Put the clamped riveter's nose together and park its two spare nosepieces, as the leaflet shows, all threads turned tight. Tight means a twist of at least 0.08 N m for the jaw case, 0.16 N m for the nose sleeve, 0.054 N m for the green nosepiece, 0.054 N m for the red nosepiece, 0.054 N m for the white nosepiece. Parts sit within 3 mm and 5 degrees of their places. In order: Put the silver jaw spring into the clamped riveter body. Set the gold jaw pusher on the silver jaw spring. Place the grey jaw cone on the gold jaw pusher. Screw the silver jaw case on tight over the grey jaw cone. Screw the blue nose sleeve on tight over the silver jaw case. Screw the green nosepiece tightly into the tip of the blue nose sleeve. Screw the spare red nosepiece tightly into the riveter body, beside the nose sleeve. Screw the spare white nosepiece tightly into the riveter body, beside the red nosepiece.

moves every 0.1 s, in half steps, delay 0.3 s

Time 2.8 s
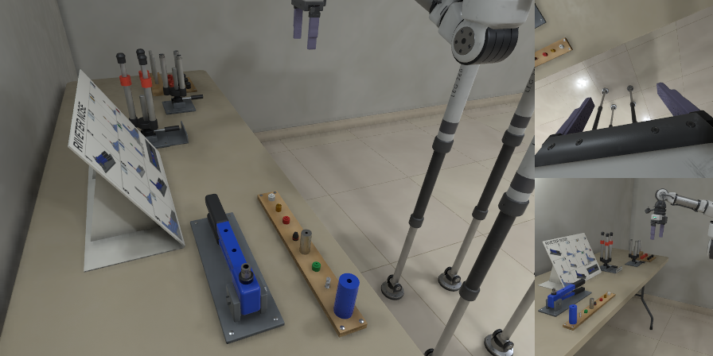C534 R525558491500600500477500597110e594518547

hold
B505502500
B517507500
B531513500
B539517500
B538517501
B527512501
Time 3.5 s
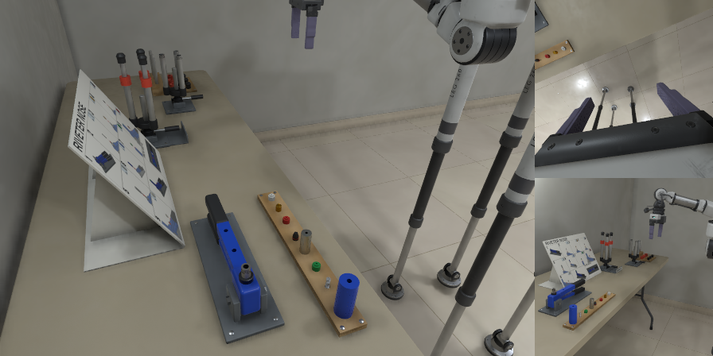C534 R518557486500600500477500597110e589518543

hold
hold
hold
hold
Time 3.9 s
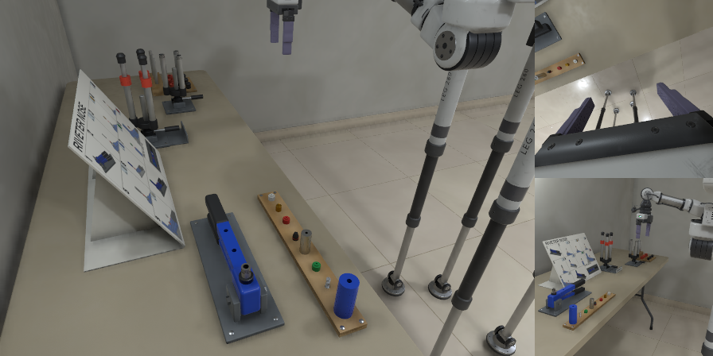C534 R509558479500600500477500597110e578518535

hold
hold
hold
R502504484500500500460
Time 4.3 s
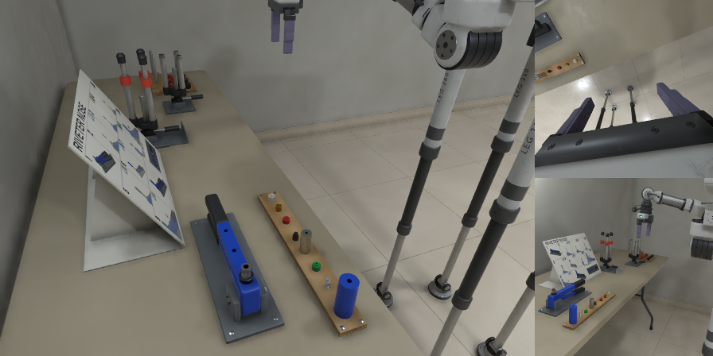C534 R510558480500600500477500597110e579518535

R505512466500500500460
R514520437500500500460
R517526416
R519532400
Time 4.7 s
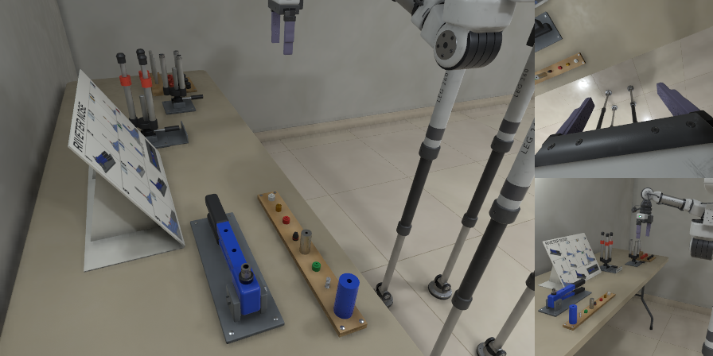C534 R511559477500600500477500597110e578518535

R520534396500500500460e447488466
R522536396500500500460e445486461
R522534396498500500460e442488457
R522536396498500500460e428514453
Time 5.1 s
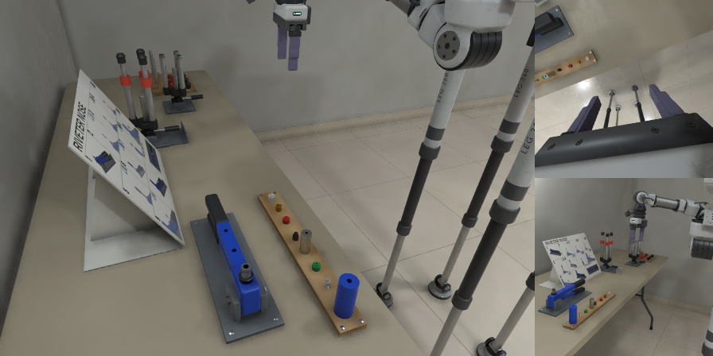C534 R515566455500600501477499597070e568516529

R520536396500500500460e419530447
R520538396500500500468e422524440
R520536396
R522536396
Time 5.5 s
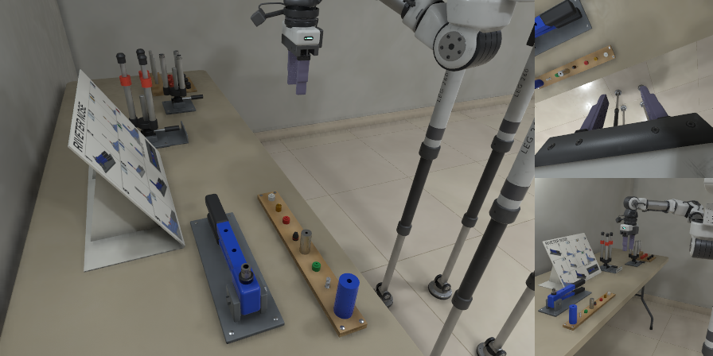C534 R519572436500600500477500597042e554518519

R522536398
R522538398
R522538398
R520540398
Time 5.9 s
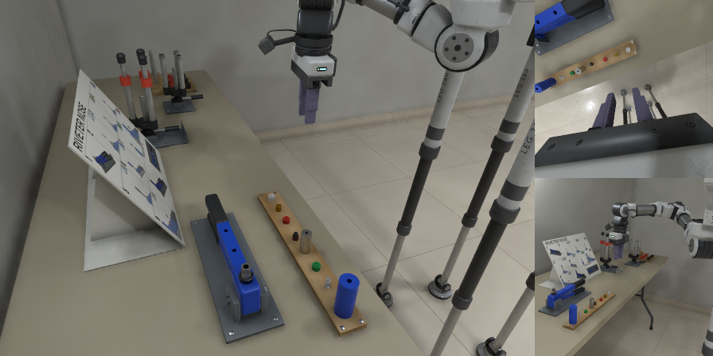C534 R524581412500600501477499597024e540519503

R520540398
R522542398
R521544400
R519546400
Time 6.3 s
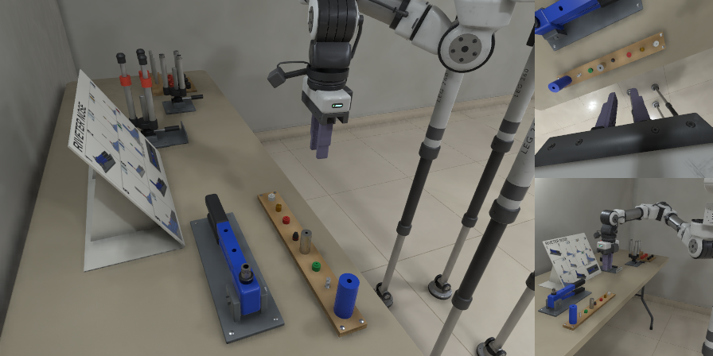C534 R528589393500600501477499597024e529521483

R519548402
R518552408
R517554418
R513548443
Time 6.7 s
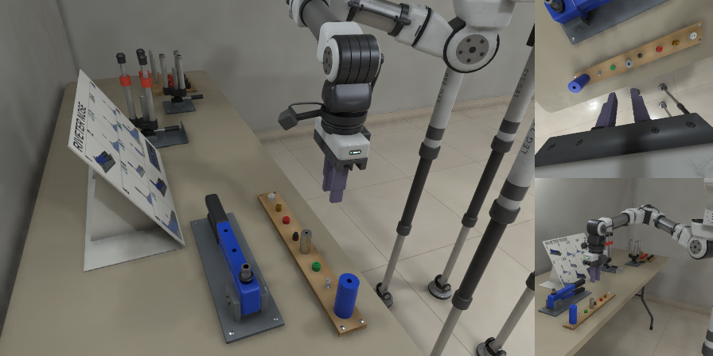C534 R532598372500600501477499597024e524526461

R507536469
R502518488
hold
hold
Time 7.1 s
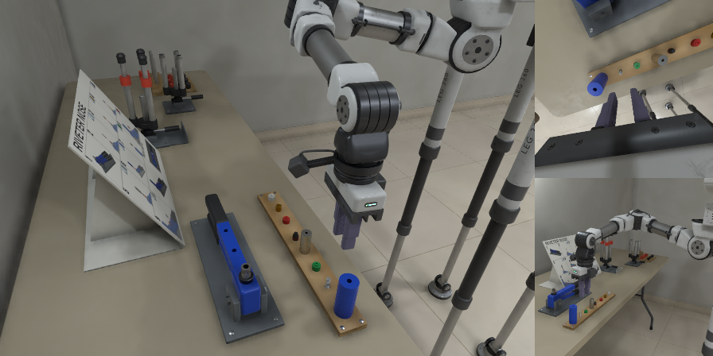C534 R535609359500600501477499597024e523532447

hold
hold
hold
R500502500
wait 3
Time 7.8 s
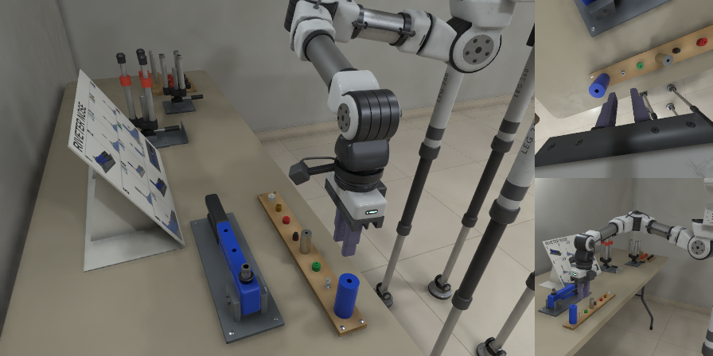C534 R535609359500600500477500597024e523533447

R498496500
R494498499
R490518500
R486544500
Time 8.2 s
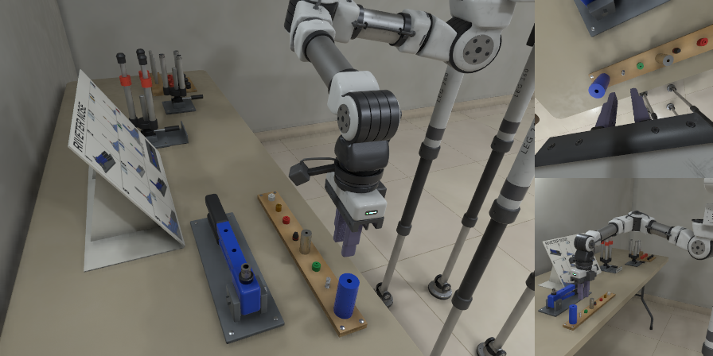C534 R535609359500600500477500597024e523533447

R484564498
R484572498498500502500
R490558498
R496538499
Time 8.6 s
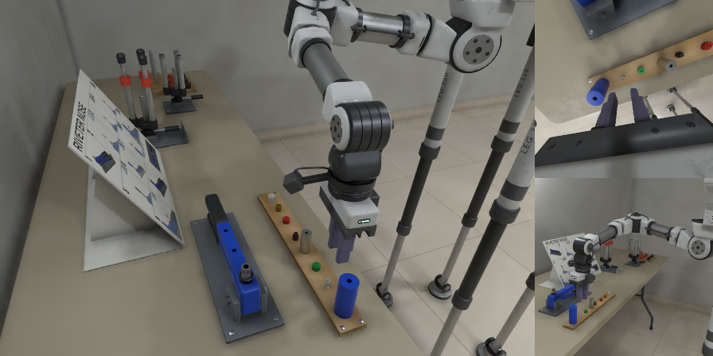C534 R533616359500600501477500597024e522537446

R498518500500500500500
hold
hold
hold
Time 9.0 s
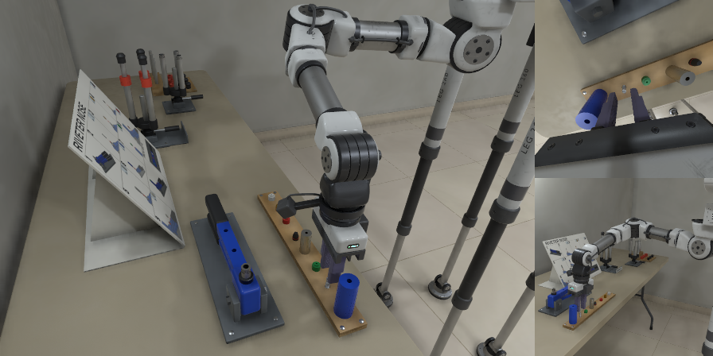C534 R531626359500600500477500597024e522542445

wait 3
R500510500
R500518500
R500520500
R500514500
R500510500
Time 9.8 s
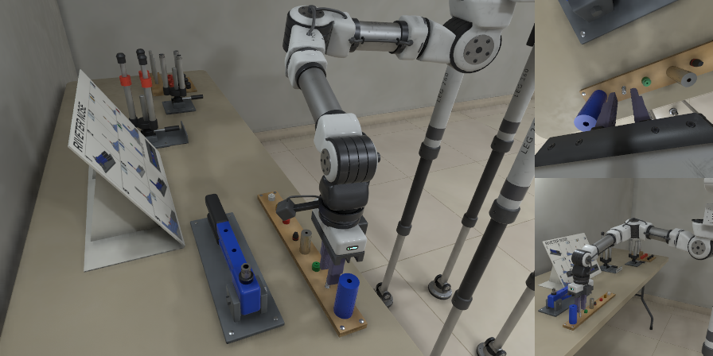C534 R531627359500600500477500597024e522543445

R500506500
R500504500
hold
R500500500500500500476
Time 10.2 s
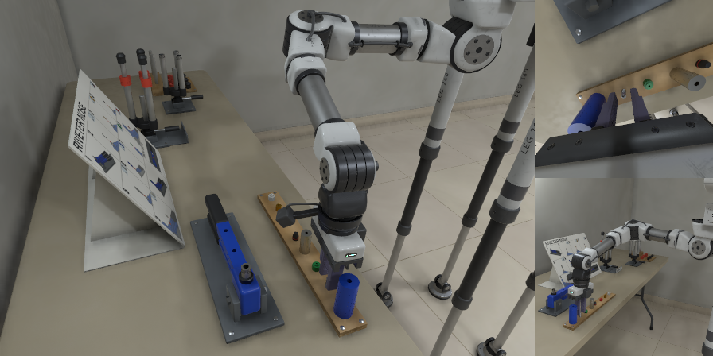C534 R531630359500600500477500597024e522544445

hold
hold
hold
hold
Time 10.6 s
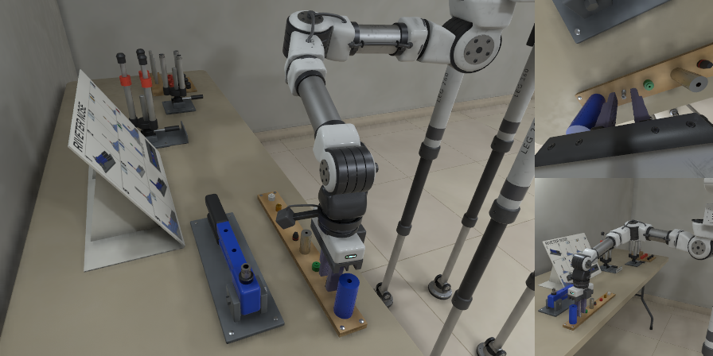C534 R531630359500600500477500597024e522544445

hold
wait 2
R500486500
R496468499
R479450495
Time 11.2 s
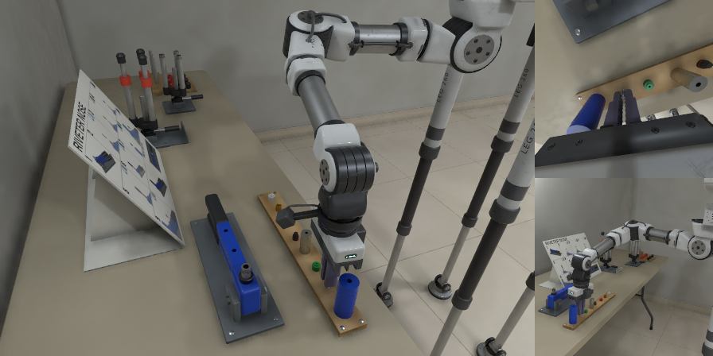C534 R531630359500600500477500597007e522544445

R459438488
R438432480
R425428476
R415430473
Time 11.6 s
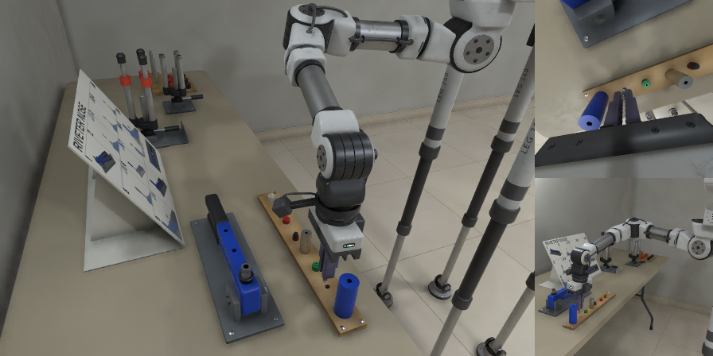C534 R527621357500600500477500597007e522540445

R411434472
R409442472
R415454473
R436478480
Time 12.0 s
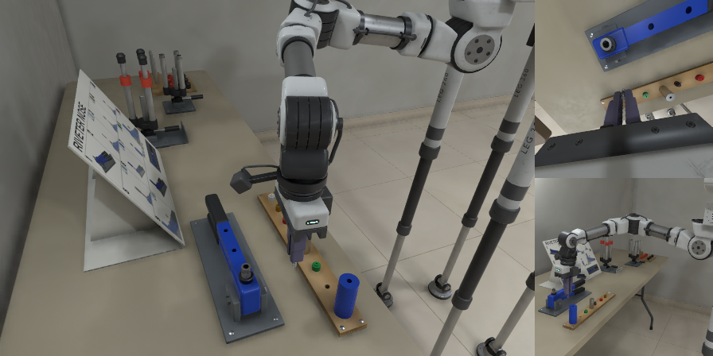C534 R508605351500600500477500597007e523535441

R459500488
R481508495
R494506497
hold
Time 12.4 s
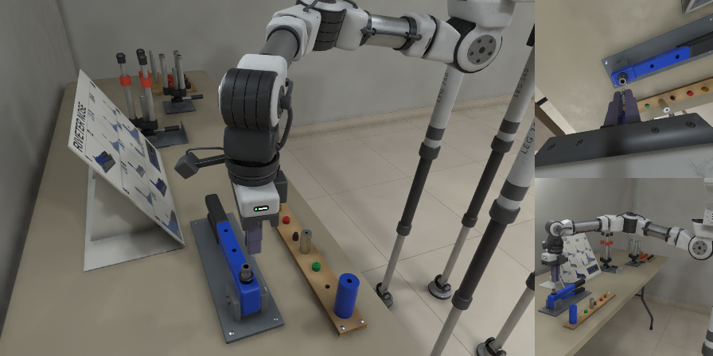C534 R496600348500600500477500597007e525535433

hold
hold
hold
hold
R500506502
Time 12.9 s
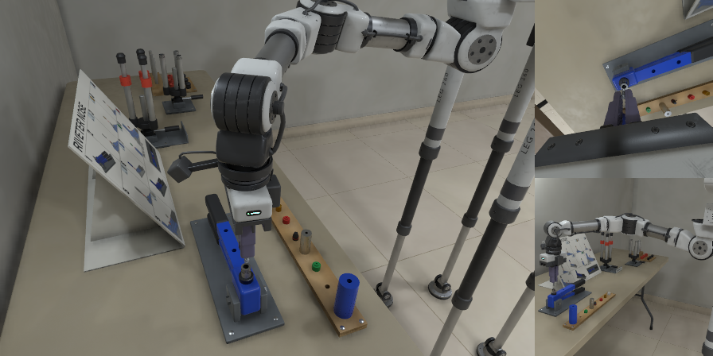C534 R495601347500600500477500597007e525536433

R498514502
R498516500
R500512500
R500510500
R500510500
hold
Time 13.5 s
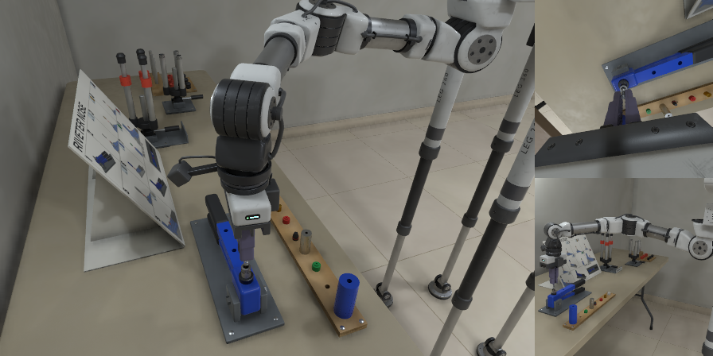C534 R495604348500600500477500597007e525537433

R500502500
hold
hold
R500508500
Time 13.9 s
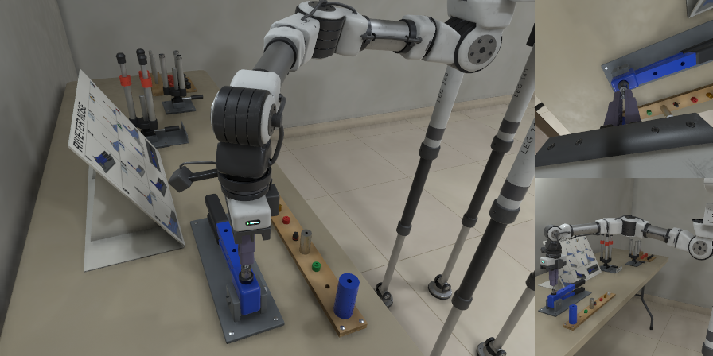C534 R495605348500600500477500597007e525538433

R500514500
R500516500
R500512500
R500508500
R500504500500500500513
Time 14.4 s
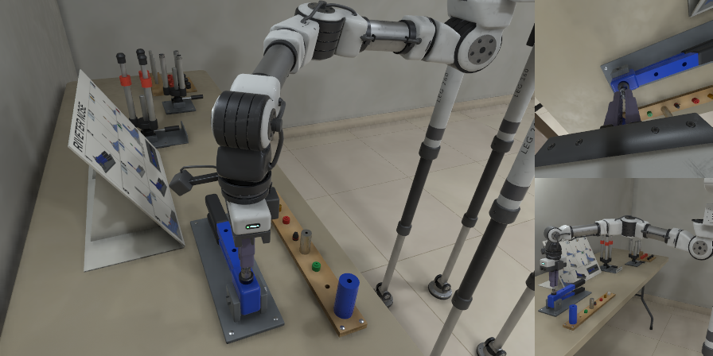C534 R495608348500600500477500597007e525539433

hold
hold
hold
hold
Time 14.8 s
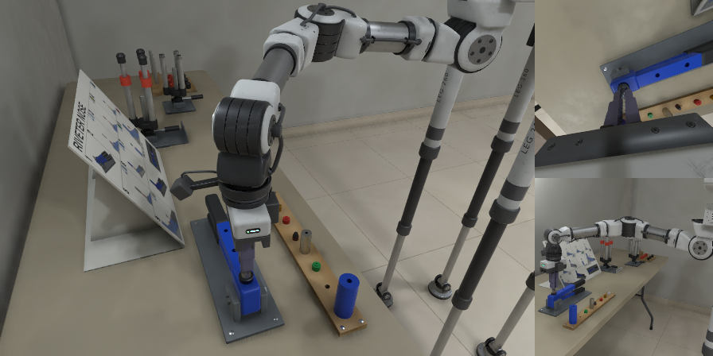C534 R495609348500600500477500597007e525539433

hold
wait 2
R500486500
R501472506500500500510
R509470536
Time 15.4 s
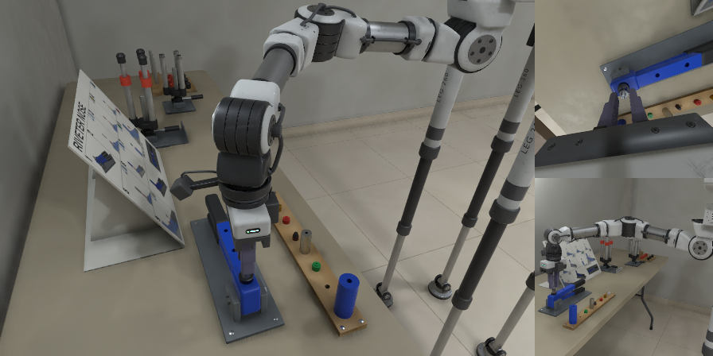C534 R495608348500600500477500597020e525539433

R516480569
R520496596
R524510609
R525520613
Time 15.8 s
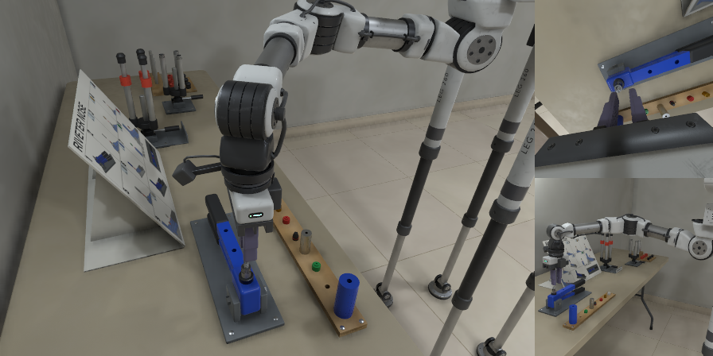C534 R497603357499600500477500597023e523536441

R525524613
R526528611
R526534609
R524538609
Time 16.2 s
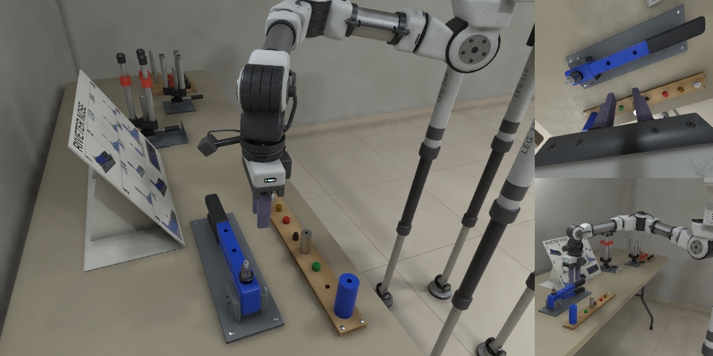C534 R503607380499600499477500597030e523534465

R524544607
R521552598
R519558586
R513552559
